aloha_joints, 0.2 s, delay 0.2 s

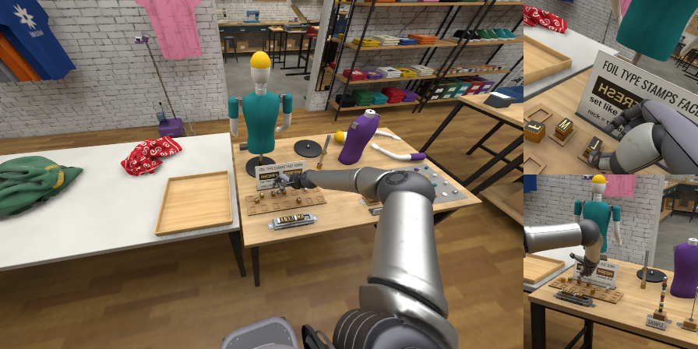R joints 103 50 38 81 -26 -8 -8, 593 -215 53, 3 48 -88, 100 -7 -1, 18, tips 13 18 105, 13 60 105, 5 36 62, -8 34 55. Torso joints 787. Camera 129 -24 661, 67 -19 -72, -27 -96 0
[1.797, 0.868, 0.661, 1.419, -0.459, -0.138, -0.142, 0.22, 0.013, 0.018, 0.105, 0.013, 0.060, 0.105, 0.005, 0.036, 0.062, -0.008, 0.034, 0.055, 0.787]

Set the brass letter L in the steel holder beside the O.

[1.725, 0.848, 0.696, 1.399, -0.452, -0.091, -0.150, 0.22, 0.013, 0.018, 0.105, 0.013, 0.061, 0.105, 0.005, 0.036, 0.062, -0.008, 0.034, 0.055, 0.787]
